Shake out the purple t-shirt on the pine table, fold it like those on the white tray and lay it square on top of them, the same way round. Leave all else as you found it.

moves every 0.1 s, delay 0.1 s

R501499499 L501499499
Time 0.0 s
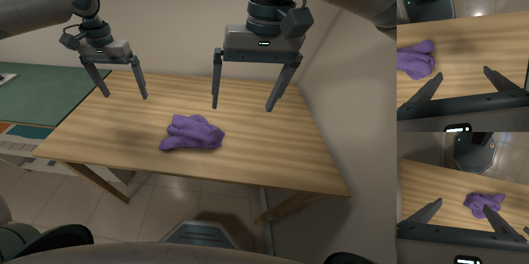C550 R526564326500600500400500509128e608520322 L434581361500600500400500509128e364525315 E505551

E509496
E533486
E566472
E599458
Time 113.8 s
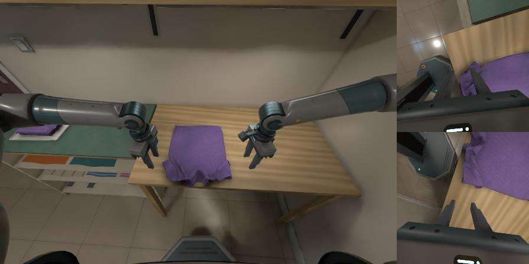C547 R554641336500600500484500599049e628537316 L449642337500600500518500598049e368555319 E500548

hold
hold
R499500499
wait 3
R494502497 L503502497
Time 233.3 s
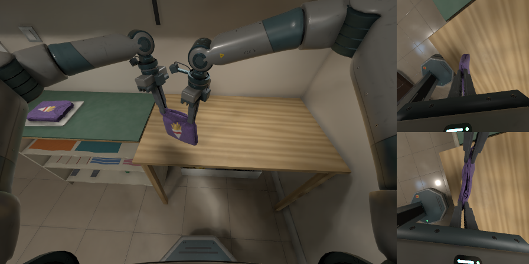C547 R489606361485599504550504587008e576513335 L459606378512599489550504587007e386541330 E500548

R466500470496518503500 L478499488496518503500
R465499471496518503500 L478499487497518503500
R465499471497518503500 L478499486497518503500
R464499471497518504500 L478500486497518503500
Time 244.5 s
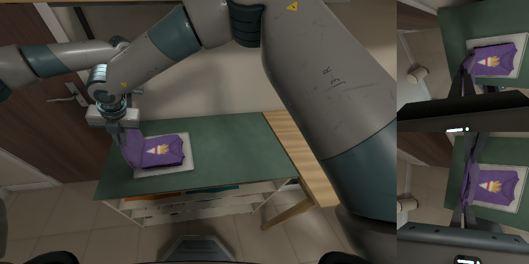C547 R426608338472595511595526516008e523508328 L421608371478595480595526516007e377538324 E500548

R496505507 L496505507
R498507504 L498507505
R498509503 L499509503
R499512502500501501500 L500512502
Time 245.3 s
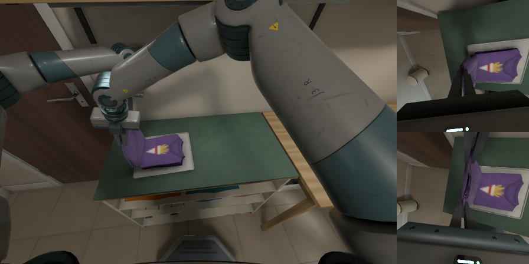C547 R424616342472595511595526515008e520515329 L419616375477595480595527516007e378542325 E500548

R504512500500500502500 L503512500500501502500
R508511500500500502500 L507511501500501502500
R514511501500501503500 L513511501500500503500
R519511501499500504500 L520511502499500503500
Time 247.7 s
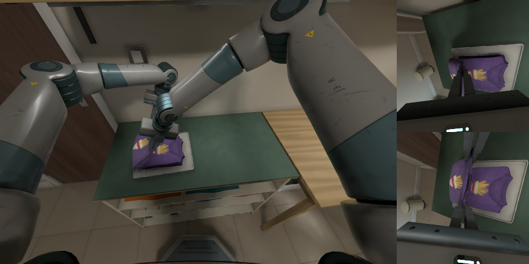C547 R448630346457590508590541515008e546518337 L443630379462590478590541515007e407549339 E500548

R518511501500500504500 L518511502500501504500
R515510501499500503500 L516510501
R515511501499500503500 L515510501500501503500
R513511500499500503500 L513510501500500503500
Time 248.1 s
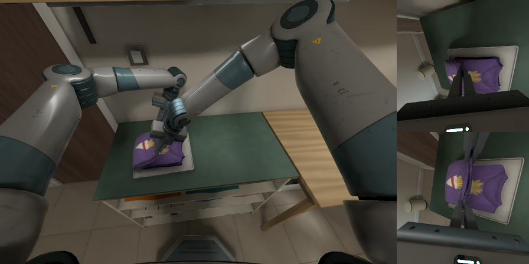C547 R455635347453588508588546514008e554523339 L449635380458588478588546514007e416553342 E500548

R513511500500500503500 L513510501500500503500
R512510500500500503500e522522505 L512510501500500503500
R512511500500501503500e524526505 L512510500499500503500
R511510500499501503500e523524504 L511510500499500503500
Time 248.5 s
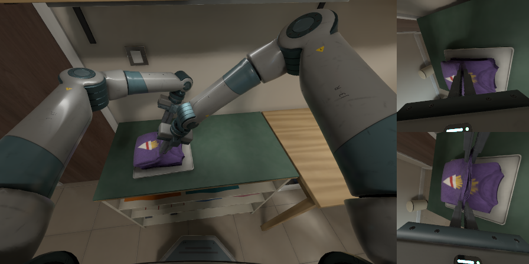C547 R459639348450586508586548514008e561529341 L453639381455586477586548514007e422556343 E500548

R511511500499500503500e519521503 L510510500500500503500
R509511500499500504500e516518502 L509510501500500504500
R509511500500500504500 L508511500500500504500
R508512499500500504500 L508512500499501504500
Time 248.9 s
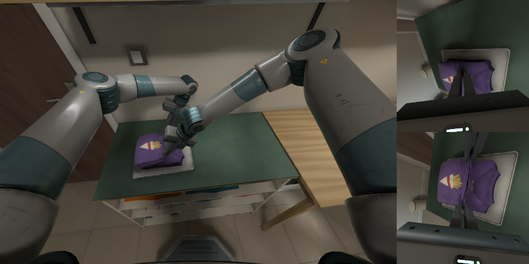C547 R462643348447584507584552514008e567536342 L456643382452584476584552514007e429560343 E500548

R509512499500500504500 L507512500500501504500
R507512499499500504500 L507511500500501504500
R506511500 L506510500500500503500
R504508500499500503500 L505508500500500502500
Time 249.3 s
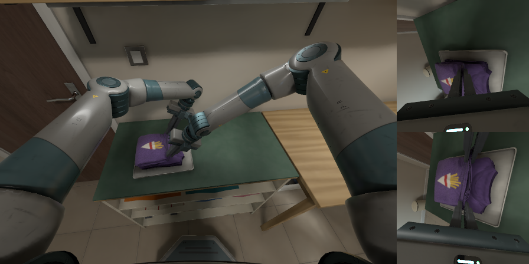C547 R464647348443582507582556513008e573543342 L459647382448582476582556513007e435563343 E500548

R503506499 L503506500500500502500
hold
hold
L500499499
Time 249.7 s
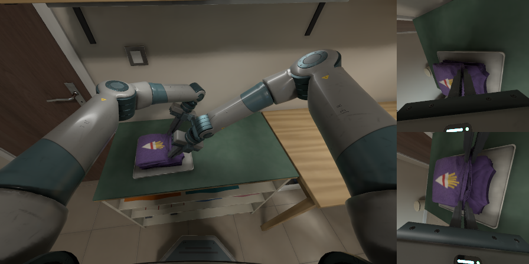C547 R465649349442581506581557513008e574545342 L460649382446581476581557513007e438565343 E500548

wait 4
R500500498
L499499499
hold
hold
hold
R500501498 L500500498500500499500
R501503498500500499500 L501502499
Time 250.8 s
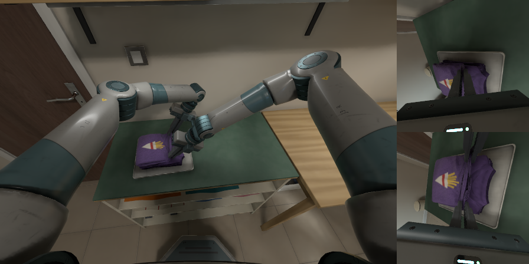C547 R465649349442581506581557513008e574545342 L460649382446581476581557513007e438565343 E500548

R502505498501500498500 L502505499500500498500
R502507499501500497500e492498501 L502507499500500497500
R503507499501500497500e490497501 L503507499501500497500e502504500
R503507499501500496500e488496501 L502507499501500496500e501502501
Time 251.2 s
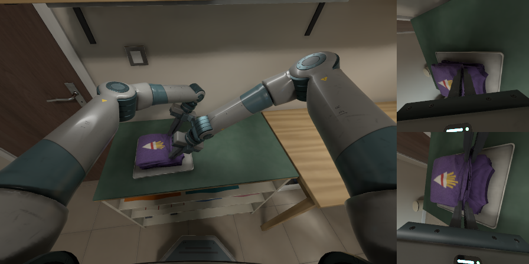C547 R466650349443582507582556514008e573545342 L460650382448582476582555513007e437566343 E500548

R503508499500500495500 L502507499501500496500
R503508499500500494506 L502507499501500495507
R503508499501500494500e488498501 L502507499501500494500
R503508499501500493505e490502501 L502507499501500494506
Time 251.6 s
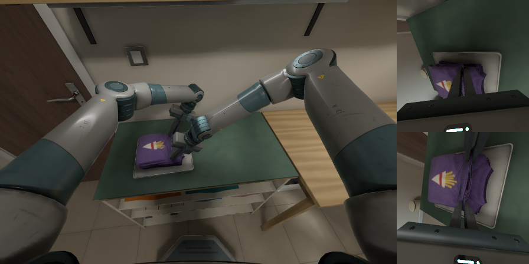C547 R466652349446584507584553514014e571544343 L461652383451584476584553514013e436565344 E500548

R501506500501500494500e490502501 L501505500501500494500
R502506500501500494500e489498501 L501505499501500495500
R504506500e495502501 L503505500500500495500
R507506501501500496500e500505500 L506505500500500496500
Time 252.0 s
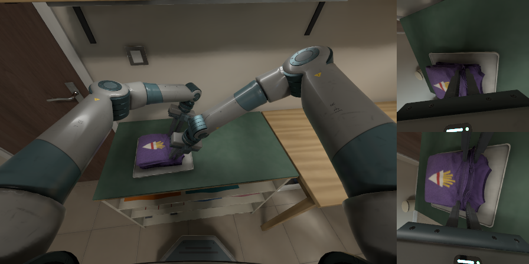C547 R467652349452587508587546515018e568543343 L462652383457587478587547515017e432565344 E500548

R511506501e507508500 L510505501500500497500
R514506502500500497500e510508499 L513505501501500497500
R517506502500500497500 L516505501
R518506502500500497500 L517505501500500497500
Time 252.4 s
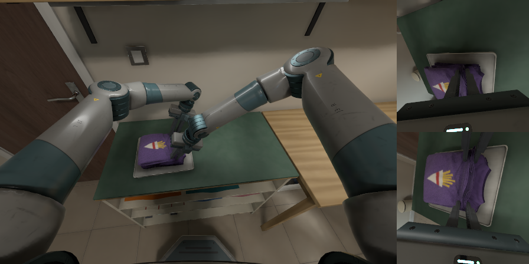C547 R470652350454588509588544515017e571544343 L464652384460589478589544515017e433565344 E500548

R519506502500501496500 L518505501500501497500
R519506502 L518505501500501497500e516503499
R519506502500500496500 L518505501500500497500
R520506502 L518505501500500497500
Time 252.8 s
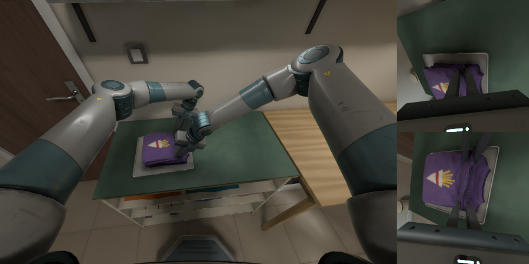C547 R475652351456590509589542515018e574542342 L470652385462590478590542515018e437565344 E500548

R519505502501500497500 L518504501500500497500
R518504502501500497500e513505498 L516504501
R519504502e513506498 L519503501500500497500
R517503502500500497503e513507498 L517502501500500497503
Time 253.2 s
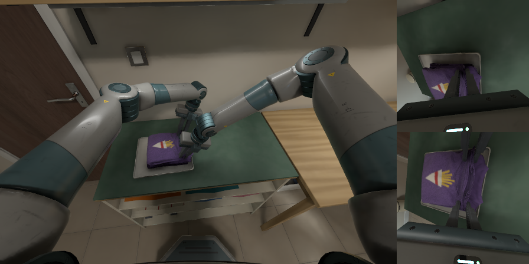C547 R481653352459591509591540515018e578543342 L475653386464591478591540515017e441567344 E500548

R517500502500500497503e511502498 L518499501
R515496501500500497500 L515495501501501497503
R515490501501500497500 L516489501501501497500
R515484501501500497506 L515483500501500497504
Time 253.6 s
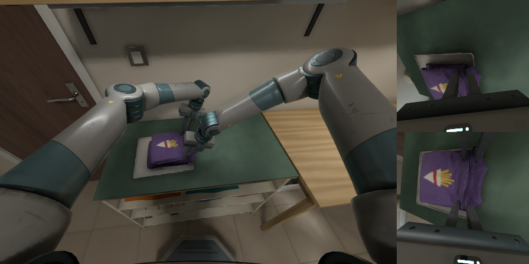C547 R486653352462592509592537515022e582542340 L480653386467592479592537515023e444566343 E500548

R514477501501500497500 L514477500501500497500
R513474501501500496504 L513473500501500497505
R512471501e506473494 L512471500501500496500
R512471500500500496504 L512471501500500496504e504486501
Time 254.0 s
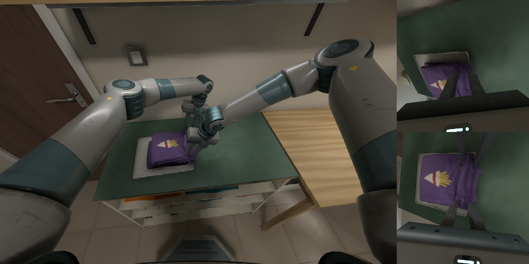C547 R490646352465593510593533515032e584535338 L485646386470593480593533515032e443562343 E500548

R511472501 L511471501500500497500e505484500
R510472500500500497503 L510472501500500497500
R509475500501500497500 L509474500
R507478500 L507479499500500498504
